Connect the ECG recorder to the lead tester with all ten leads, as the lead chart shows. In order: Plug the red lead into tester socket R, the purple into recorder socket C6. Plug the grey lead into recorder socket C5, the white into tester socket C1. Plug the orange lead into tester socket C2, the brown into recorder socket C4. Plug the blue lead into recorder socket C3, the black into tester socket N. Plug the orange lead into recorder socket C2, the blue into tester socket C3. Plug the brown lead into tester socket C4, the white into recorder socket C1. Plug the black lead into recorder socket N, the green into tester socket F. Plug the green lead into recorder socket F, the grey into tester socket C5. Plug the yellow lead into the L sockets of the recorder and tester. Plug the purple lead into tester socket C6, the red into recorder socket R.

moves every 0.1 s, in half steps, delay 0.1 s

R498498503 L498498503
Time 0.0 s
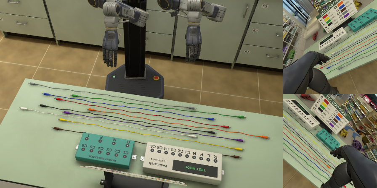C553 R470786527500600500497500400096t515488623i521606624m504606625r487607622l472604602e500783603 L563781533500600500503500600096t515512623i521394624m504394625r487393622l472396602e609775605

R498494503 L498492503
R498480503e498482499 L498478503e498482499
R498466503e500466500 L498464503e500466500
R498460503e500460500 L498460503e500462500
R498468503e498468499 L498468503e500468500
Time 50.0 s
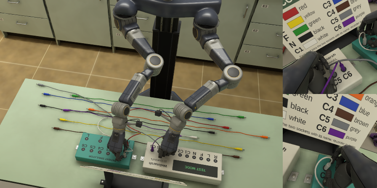C553 R483843418521597488459497409009t518530606i518564607m507544566r490542558l478540552e520787517 L529839422476597504525502597010t518471607i518435608m506457574r490459564l479461559e612780492

R454458548503498510500m500500505r500498504 L568460505499496489500
R451458558505496519500m500499504l500499504 L574464510499492476500
R451460566507494526500m500500503l500500502 L580466512498488470500
R450466570508494529500r500500502 L584472516498488468500e523452513
R452472574508496529500 L589476517497488465500e522452515
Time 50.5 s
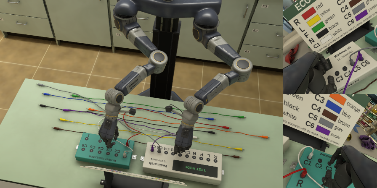C553 R470833432509599491462495408010t517529606i518564607m507544573r490539564l478539559e525785519 L549829423490599502519500598010t517471607i518435608m506457574r490460566l479461559e622770496

R453474575509496527500r500501501 L592480516497488465500e520458516
R455480577509494527500r500501501e520514520 L594486516498486468500e518462516
R454486578507494526500e518518522 L594490516498488468500e516464518
R455492579507496526500e514526524 L593494515498488468500e513472516
R456496582507496526500e513534526 L593500515498488468500e511478511
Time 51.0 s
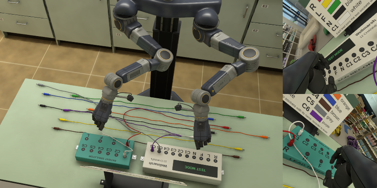C553 R457826452483599498468492406010t517529606i518564607m507544574r490540566l479539559e532788526 L576825427521598500507499600010t517471607i518435608m506457574r490460566l479461559e629758501

R456504582507496526500e511540529 L593506512499488466500e508484509
R457510581509496527500 L592514509497488465500e503490505
R458518579509494527500 L589520507496486466500e498500499
R459526577508494529500 L583526504496486466500e495508493
R462536574509496530500 L576534501497488465500e487520484
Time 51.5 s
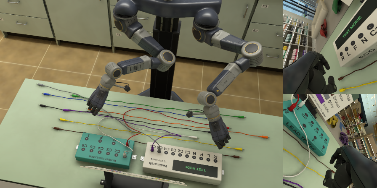C553 R445828474458591503475492404010t517529606i518564607m507544574r490540566l479539559e535800535 L603827429550587501495501600010t517471607i518435608m506457574r490460566l479461559e632754504

R465544570509496530500 L568540498498488468500e482526481
R470552558509494530500 L562550493497490475500e484532482
R475556544509494530500 L553556488498494483500
R482554529505496522500 L537556486499498492500
R489550517503498512500 L521550486
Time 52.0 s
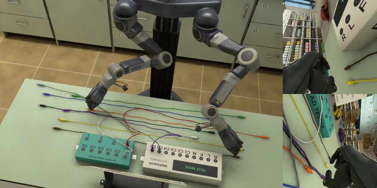C553 R436839491434575507482493402010t517529606i518564607m507544574r490540566l479539559e533820556 L622839427570572506486506599010t517471607i518435608m506457574r490460566l479461559e629761500

R494542508 L510540487
R498532503 L503530492
R499518502 L500516497
R500506503500500500500
L499498502
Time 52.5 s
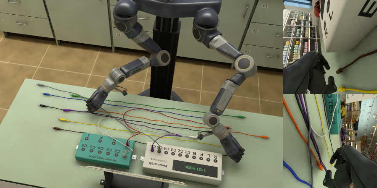C553 R434849493430571508483494402010t517529606i518564607m507544574r490540566l479539559e531824563 L626849424571571506486506599010t517471607i518435608m506457574r490460566l479461559e627770499

hold
R499502502t500503500i500497500 L499500502t500499500
R499512502t500504499i500496499m500500499r500500499 L499508502500506500500t500496499i500504499m500500499r500500499
R500522503500498500500t500502500i500498500m499500500r499500500 L502516501500510500500t500498500i500502500m500500501r500501500
R502524504t501504498i501496498m500500499r500500499l500500499 L502520501498512499500t501495498i501505498m500500499r500500499l500500499e513522510
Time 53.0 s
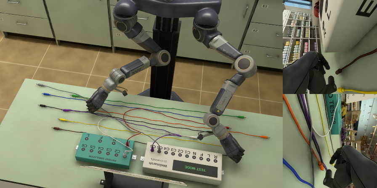C553 R434850493430571508483494402006t517532606i518562607m507544574r490540566l479539559e531824564 L626850424571571504488506599008t517470606i518436607m506457574r490460566l479461559e628770499

R502522504t500500501i500500501m500500501r500500501l501500500 L500518503498510499500t500500501i500500501m500500501r500500501l500500501e513528510
R500516503t500502499i500497499m500500499r500500499l501500499 L500516503500506500500t500498499i500503499m500500499r500500499l500500499
R498512503t499498501i499502501m500500501r500500501l500500501 L499512502t500502501i500499501m500500501r500500501l500500501
R499506507 L499510502
R501502511t500498501 L499508502
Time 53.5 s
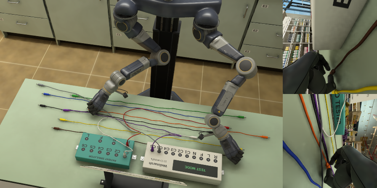C553 R435856493429570507484494401003t518534605i518560607m506544574r490540565l479539559e531825566 L626855423571571499495506600003t518467606i518439607m506457573r490460565l479461559e630775501

R500504510 L499506502
R498508503 L499506502
R497508500
hold
hold
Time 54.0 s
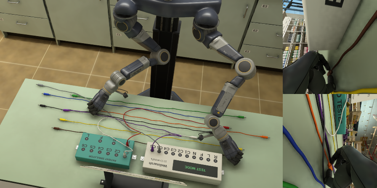C553 R435857494429570507484494401006t517532606i518562607m506544575r490540566l478539560e531826567 L626857423571570499495506600005t517468606i518438608m506457574r490460566l479461560e629776501

Lt501501501
Rt500504501i500496501 Lt501497501i500504500
Lt501496501i500505500
Rt501504500i501495500 Li500505500
Rt501498500i500499499 Lt501501500i500501500
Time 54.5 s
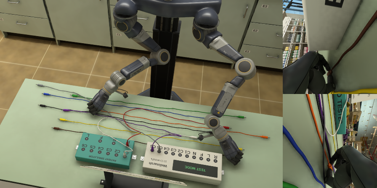C553 R435857494429570507484494401002t516535607i518559608m506544575r490540566l478539560e531826567 L626857423571571499495506600002t516466606i518441608m506457574r490460566l479461560e629776500

Rt502506496i502492495m500500498r500500498l501500498 Lt502495497i502507496m500500498r500500498l500500498
Rt502513492i503486491m500500497r500500497 Lt503487492i503513491m500500497r500500497l501500497
R500500503t503519489i504482488m500500497r500500497l501500497 Lt503482489i504517488m500500497r500500497
R500492503m500500497r500500497 L498492506t502483490i503517489m500500497r500500497l501499497
R496482502t503517490i504483490m500500497r500500497l501500497 L498480506t503482490i504518489m500500497r500500497
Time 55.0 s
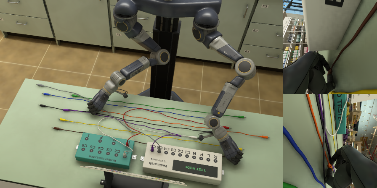C553 R435857494429570507484494401001t517535606i518558608m507544572r490540564l479539558e531826567 L626857423571570499495506600000t517465605i518442607m507457572r490460564l479461557e629776501

R478472505t502513492i503487492m500500497r500500497 L494464511t502484491i503517490m500500497r500500497l500500498
R454468510t502509495i502491495m500500497r500500497l500500498 L489452517t501488493i502513492m500500497r500500497l500500498e509466505
R434474512m500500497r500500497l500500498 L484442520t501492496i501509495m500500497l500500498
R422478515m500500497l500500498 L484442520m500500497r500499497l500499498
R418478514t501510495i502490495m500500497r500501498l500501498e426536475 L490464513t502492496i499509494m500500497l500499498
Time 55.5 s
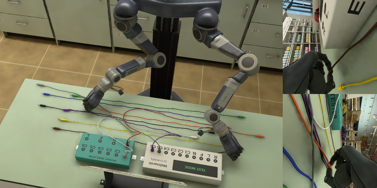C553 R426851495429570507484494401001t518535606i519557608m507544567r490540559l479539554e523831564 L624847426571571499495506600000t517464605i522443608m507457567r490460559l479460554e632769502

R422474515t501512493i502488493m500500497e431526468 L496488505t502492496i502508494l500499498
R439468513t502514492i502486492m500501498r500501499l500501499e446514465 Lt501492496i501508495m500499498r499499499
R456462511t502516491i501485490r500501499l500501499e463502463 Lr499499499l500499499
R475474506t502517489i502483488m500501499e481498475 Lm500499499
R492490504t503519488i504482487r499501499l500501499e495498491 Lr500499499
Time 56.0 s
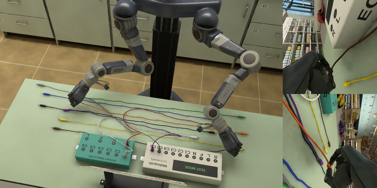C553 R408843499430571507484494401001t517535607i519557608m507545563r490541557l478541552e507836556 L623843427571571499495506600001t518465606i518443608m507456563r490458557l478459551e633767503

Rt502518489i503483488r499501499
Rt502513492i503487492m500500499l500501499
R499500502t501509495i502491495r500501499
Rr500501499
R503486492498500493500 L491484508499500507500
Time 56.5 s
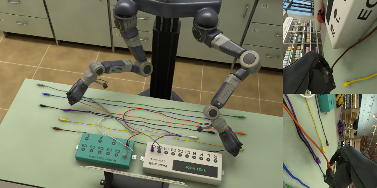C553 R407842499429570507484494401001t518535607i518557608m507545562r490542556l478542551e506836555 L623843427571571499495506600001t518465606i518443608m507455563r490458556l478458551e633767503

R511462473493502479500m500500501r500501500 L474460517498500522500e521468522
R517442460489504471500 L458444528498500532500e528458529
R524438453488504467500 L446444533498500534500t501491495i502509494r500499500e526470528
R533444452486504466500 L435450538497500536500t501489494i503511493e523480526
R539450454486506466500 L427456541497500536500t501487493i503513492e520488523
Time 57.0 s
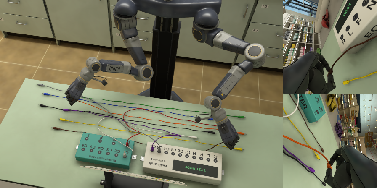C553 R412832490444583503481491402001t518535607i519557608m507545563r490543556l478542550e507825535 L614834432555583498494506600001t518465606i518443608m507455563r490457556l478458551e638760509

R546458455486504466500 L422460541497502536500t501485492i501514490e514490518
R550466456485504468500 L419466538499502537500t502484491i500516489e510498513
R553472455485504468500 L416470536500500536500t503482489i503518487e508508506
R559476455486504466500 L417476534500500536500t503483490i503516489e506516502
R560482456486502466500 L418480530499500537500t503485491i503515490e501518498
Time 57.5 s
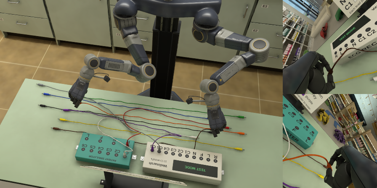C553 R426821477472596493472485405001t518535607i519557608m507545563r490543556l478542550e510809522 L592824442524597496493506600001t517465606i519443608m507455563r490457556l478458551e643758514

R560488456485502468500 L420482524497500536500t502487493i502513491m500499499r500500499e502524497
R560492456485502468500 L424486516497502536500t502492495i502509494l500500499e499532494
R560494456484502465500 L426488510497502536500t501492496i502508495e499532494
R559498457486502466500 L433492504500500536500
R557504456489502466500 L438494497500502536500
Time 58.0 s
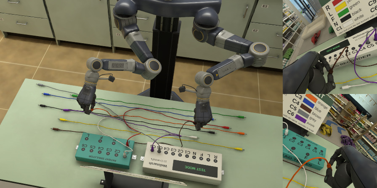C553 R444818463503598479465482408001t518535607i519557608m507545563r490543556l478542550e517799520 L569820448490599494492505600001t517465606i519443608m507454562r490457555l478458550e643764513

R554508454489504466500e518474499 L446498491497502536500
R552510454489504466500 L452502483497500536500
R547514453490502464500 L459504478497500536500e496552502
R541518451493502464500 L464508472497500536500e496552505
R534522450493504464500t501510494i501490494 L469514465497500536500t501490495i501510494m500500501l500500501e493556505
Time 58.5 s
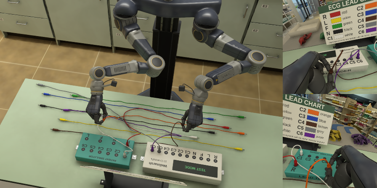C553 R460821450534589469457486411001t518535607i519557608m507545563r490543556l478542550e521793519 L554820444458590493491503600001t517465606i520443608m507454562r490457555l478458550e642778513

R530526450493504464500 L474516462497502536500t502488493i502512492e491556505
R522530446493504467500t502512493i503488493 L479520458497502536500t502486492i502513491e488556506
R515534443494504469500t501510494i502490494 L485524455497500536500t502484491i503515490l501500500e483554505
R506536444495504478500t502512493i502488493 L488530454496500528500t502482489i504516488e480540497
R498534450497502490500t502514492i500487491 L490532454497500513500t502481488i503517487e475520483
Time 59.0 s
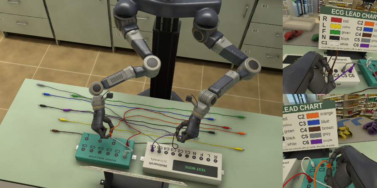C553 R468828434559572463451495413001t518535606i521557608m507545563r490543556l478542550e515790515 L546825432430571492491502600001t518465606i519443608m506454563r490457555l478458551e640792514

R494530459t503516491i503485490 L491530463499500504500t502480488i503519487e475510477
R492524471t503518489i503484488 L494524472t502482489i503517488e479506481
R494514482t503520488i503482487 L497516485t502484491i503516490e484504488
Rt503518489i504484489 L498506496t501488494i501512493m500500499
Rt502514492i503488492m500500499 Lt501491495i502509494
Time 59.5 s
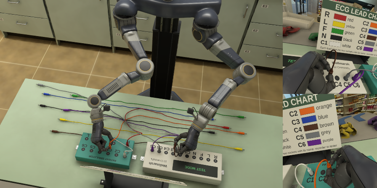C553 R468835423562569462451497413001t518535607i518557608m507545563r490543556l478542550e508792513 L544832422425566492491502600001t518465606i519443608m506454563r490457555l478458551e635795510

Rt501509495i502492495r500501499
hold
hold
Rm500500501r500499500
hold
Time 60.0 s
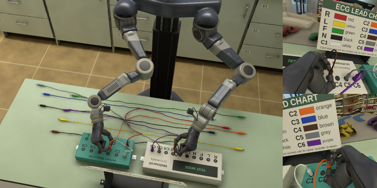C553 R468835423562569462450497413002t518535607i519557608m507545562r490544555l478542550e508792513 L544832422425566492491502600001t518465606i521443608m507454562r490457555l478458551e634795510

hold
hold
hold
R515500491503500500500 L477498500502500497500
R532502482 L458500498505500494500
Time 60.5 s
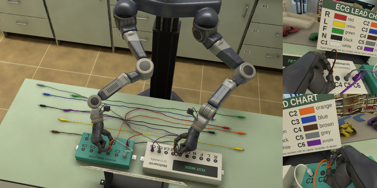C553 R468835423562569462450497413002t518535607i519557608m507545563r490543555l478542550e508792513 L544832422425566492491502600001t518465606i521443608m507454562r490457555l478458551e634795510

R532506482503500500500 L457504497506500492500t501490495i500510494m500500501
R523510487 L467508497505498491500t501491496
R515512494501500498500 L477510500
R510512497501500498500 L488512503502500497500i500509495
L495508503
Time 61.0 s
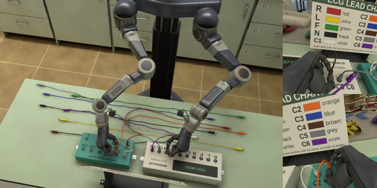C553 R475838419562569464451499413002t518535607i519557608m507545563r490543555l478542550e510792513 L536834421430571494491499600001t518465606i521443608m506454563r490457555l478458551e627795504

R500502503
hold
hold
hold
hold
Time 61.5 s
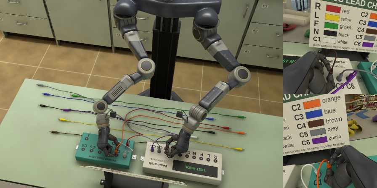C553 R475839418562569464450500413002t518535607i519557608m507545563r490543555l478542550e510792514 L535836421430571495491498600001t518465606i521443608m506454563r490457555l478458551e627795504

hold
hold
hold
hold
hold
